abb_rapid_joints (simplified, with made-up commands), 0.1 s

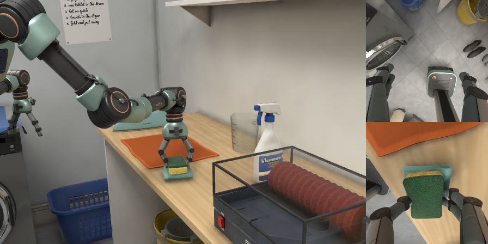R joints 20 30 68 23 -97 49, 470 -489 848, -13 -7 -99, 50 -87 -1, 48, tips 0 -34 146, 12 32 147, -12 32 147. L joints 24 0 79 0 -104 90, 544 237 888, 0 0 -100, 0 -100 0, 126, tips 0 75 145, 12 -74 147, -12 -74 147. Torso joints 810. Camera -739 -962 1352, 91 33 -26, 34 -94 -3
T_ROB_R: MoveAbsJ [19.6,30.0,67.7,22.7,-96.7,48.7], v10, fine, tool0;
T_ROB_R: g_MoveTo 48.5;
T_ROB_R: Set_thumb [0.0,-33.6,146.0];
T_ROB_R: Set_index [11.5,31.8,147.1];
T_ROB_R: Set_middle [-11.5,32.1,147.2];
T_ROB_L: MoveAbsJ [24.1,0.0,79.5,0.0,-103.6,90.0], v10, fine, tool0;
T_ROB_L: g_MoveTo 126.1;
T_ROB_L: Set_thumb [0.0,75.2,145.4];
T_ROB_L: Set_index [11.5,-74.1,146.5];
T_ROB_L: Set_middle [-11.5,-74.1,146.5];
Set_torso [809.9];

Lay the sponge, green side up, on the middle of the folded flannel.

T_ROB_R: MoveAbsJ [19.6,30.0,67.6,22.7,-96.7,48.7], v10, fine, tool0;
T_ROB_R: g_MoveTo 33.1;
T_ROB_R: Set_thumb [0.0,-30.6,145.5];
T_ROB_R: Set_index [11.5,30.6,146.9];
T_ROB_R: Set_middle [-11.5,30.6,146.7];
